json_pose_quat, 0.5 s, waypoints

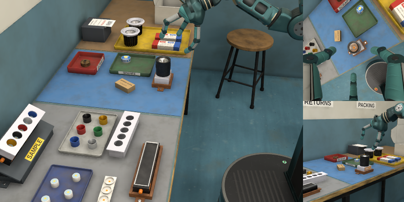R 506 -70 189, 44 -7 -89, -86 -30 -40, 99, tips 0 -58 152, 50 29 152, -50 29 152. Base. Camera 574 1067 736, 2 -81 -59, -100 -2 0
{"arm": {"position": [0.506, -0.070, 0.189], "rotation": [0.107, -0.779, 0.583, -0.205], "gripper": 0.099, "thumb": [0.000, -0.058, 0.152], "index": [0.050, 0.029, 0.152], "middle": [-0.050, 0.029, 0.152]}, "base": [0.000, 0.000, 0.000]}

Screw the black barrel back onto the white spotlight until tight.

{"arm": {"position": [0.483, -0.067, 0.186], "rotation": [0.112, -0.772, 0.587, -0.215]}}
